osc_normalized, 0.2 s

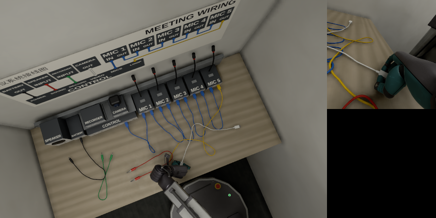R 510 39 -1, 25 -24 -94, -69 -72 0, 0, tips 18 33 105, 19 62 104, 7 32 74, -8 28 70, -17 29 61. Base. Camera 611 104 1404, 17 -7 -98, -42 -91 0

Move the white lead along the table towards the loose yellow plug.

[0.000, 0.000, 0.000, 0.000, 0.000, 0.000, 1.00, 0.002, -0.007, 0.002, -0.001, 0.007, -0.002, 0.000, 0.000, 0.000, 0.006, 0.000, -0.006, 0.000, 0.000, 0.000, 0.000, 0.000, 0.000]
